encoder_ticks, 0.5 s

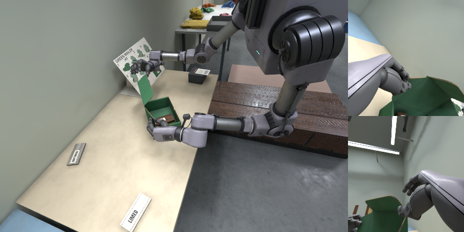R joints 32 20 57 129 -84 -60, 577 -169 262, -4 98 -17, 48 17 86, 38, tips 15 20 124, 23 73 126, 5 73 125, -13 73 121, -34 74 109. L joints -14 -9 118 46 -31 33, 493 114 183, 53 -84 -12, -85 -53 0, 0, tips 15 -41 124, 21 -53 125, 5 -53 125, -11 -51 121, -28 -49 109. Torso joints 494. Base. Camera 335 651 714, 8 -72 -68, -100 -4 -7
2416,2270,2702,3512,1091,1365,38,15,20,124,23,73,126,5,73,125,-13,73,121,-34,74,109,1883,1944,3390,2569,1695,2421,0,15,-41,124,21,-53,125,5,-53,125,-11,-51,121,-28,-49,109,494,0,0,2048

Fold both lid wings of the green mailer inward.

2351,2242,2821,3492,1156,1389,23,15,27,124,22,64,126,5,65,125,-13,66,121,-32,66,109,1883,1945,3389,2573,1695,2423,0,20,-75,105,19,-33,116,5,-42,120,-11,-45,119,-29,-50,109,494,0,0,2048
